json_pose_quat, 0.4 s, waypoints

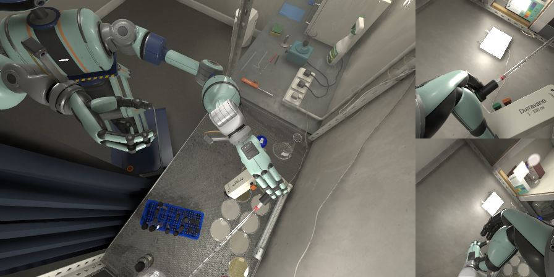R 552 306 605, 1 97 -23, 100 -3 -8, 45, tips 15 17 124, 24 77 125, 7 77 126, -10 40 66. L 687 577 400, 44 50 -75, -85 -4 -52, 96, tips 17 24 118, 22 -105 125, 5 -106 126, -11 -108 122. Camera 751 368 945, -37 13 -92, 22 97 5
{"right": {"position": [0.552, 0.306, 0.605], "rotation": [0.454, -0.580, -0.530, -0.421], "gripper": 0.045, "thumb": [0.015, 0.017, 0.124], "index": [0.024, 0.077, 0.125], "middle": [0.007, 0.077, 0.126], "ring": [-0.010, 0.040, 0.066]}, "left": {"position": [0.687, 0.577, 0.400], "rotation": [0.353, -0.720, 0.597, -0.009], "gripper": 0.096, "thumb": [0.017, 0.024, 0.118], "index": [0.022, -0.105, 0.125], "middle": [0.005, -0.106, 0.126], "ring": [-0.011, -0.108, 0.122]}}

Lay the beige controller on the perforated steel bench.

{"right": {"position": [0.551, 0.305, 0.605], "rotation": [0.454, -0.578, -0.530, -0.422], "index": [0.024, 0.076, 0.125], "middle": [0.007, 0.076, 0.125]}, "left": {"position": [0.661, 0.552, 0.340], "rotation": [0.265, -0.810, 0.521, -0.053], "thumb": [0.011, -0.002, 0.124], "index": [0.020, -0.072, 0.129], "middle": [0.006, -0.083, 0.127], "ring": [-0.010, -0.096, 0.124]}}
